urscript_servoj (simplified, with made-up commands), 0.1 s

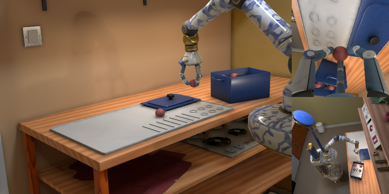R joints -8 40 -14 81 3 59 16, 601 -39 127, 1 -11 -99, 94 -35 5, 37, tips 0 -27 146, 23 14 146, -21 13 146. Torso joints 578. Base. Camera -547 1294 505, 72 -65 -25, -67 -74 -4
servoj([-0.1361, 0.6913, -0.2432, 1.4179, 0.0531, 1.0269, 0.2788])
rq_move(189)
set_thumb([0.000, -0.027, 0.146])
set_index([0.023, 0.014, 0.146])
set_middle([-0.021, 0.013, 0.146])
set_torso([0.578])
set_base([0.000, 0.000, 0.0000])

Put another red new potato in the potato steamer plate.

servoj([-0.0554, 0.6660, -0.2528, 1.3967, 0.0366, 1.0624, 0.1795])
rq_move(215)
set_thumb([0.000, -0.012, 0.140])
set_index([0.005, 0.002, 0.137])
set_middle([-0.004, 0.002, 0.137])
set_base([0.000, 0.000, 0.0002])
